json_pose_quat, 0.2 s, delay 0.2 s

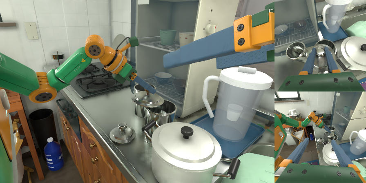R 357 -134 1210, 17 90 -41, 97 -23 -10, 80. L 513 141 1032, 73 -20 -65, -26 -97 1, 30. Camera 159 -257 1265, 55 72 -42, 80 -59 2
{"right": {"position": [0.357, -0.134, 1.210], "rotation": [0.370, -0.675, -0.497, -0.400], "gripper": 0.080}, "left": {"position": [0.513, 0.141, 1.032], "rotation": [0.058, 0.901, -0.115, 0.415], "gripper": 0.030}}

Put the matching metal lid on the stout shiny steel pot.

{"right": {"position": [0.357, -0.135, 1.210], "rotation": [0.371, -0.675, -0.497, -0.401]}, "left": {"position": [0.548, 0.108, 1.022], "rotation": [0.055, 0.914, -0.120, 0.384], "gripper": 0.000}}
